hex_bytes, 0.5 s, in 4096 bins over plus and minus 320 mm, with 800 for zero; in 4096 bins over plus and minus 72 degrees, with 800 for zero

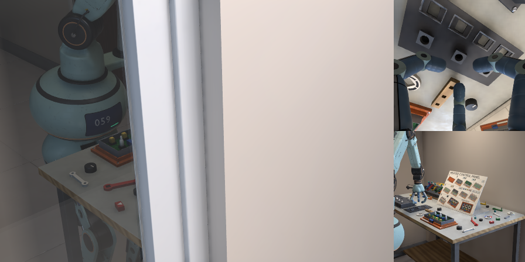R 46 852 1941, 0 100 0, 69 -1 -73, 40, tips 0 -28 133, 24 14 132, -24 14 132. Base. Camera 905, -2 44 90, 100 4 0

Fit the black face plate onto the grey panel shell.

8007FE860800800800B7C800800800800800800800800800800800800
